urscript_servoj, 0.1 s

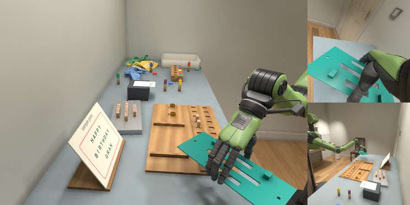R joints 56 -3 64 -81 -3, 737 -117 112, 2 1 -100, 100 8 2, 96, tips 15 -20 119, 21 108 123, 4 108 125, -12 108 121. Torso joints 616. Base. Camera 1147 109 482, -53 -74 -42, -82 57 3
servoj([0.9716, -0.0561, 1.1129, -1.4143, -0.0448])
rq_move(0)
set_thumb([0.015, -0.020, 0.119])
set_index([0.021, 0.108, 0.123])
set_middle([0.004, 0.108, 0.125])
set_ring([-0.012, 0.108, 0.121])
set_torso([0.616])
set_base([0.000, 0.000, 0.0000])

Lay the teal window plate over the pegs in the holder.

servoj([0.9696, -0.0548, 1.1217, -1.4197, -0.0451])
set_thumb([0.014, -0.015, 0.120])
set_index([0.021, 0.106, 0.124])
set_middle([0.004, 0.106, 0.125])
set_ring([-0.012, 0.107, 0.122])
set_base([-0.020, 0.001, -0.0823])
